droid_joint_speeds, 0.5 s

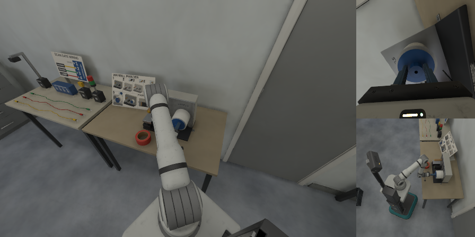R joints 31 66 127 -144 100 -62, 436 -376 135, 40 -92 0, 31 14 -94, 42. Torso joints 607. Base. Head -46 44. Camera -19 91 842, 50 -52 -70, -72 -69 0

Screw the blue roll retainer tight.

[0.01, 0.01, 0.00, -0.01, 0.03, 1.74, 0.72, 0.000, 0.000, 0.000, 0.000, 0.00, 0.00]
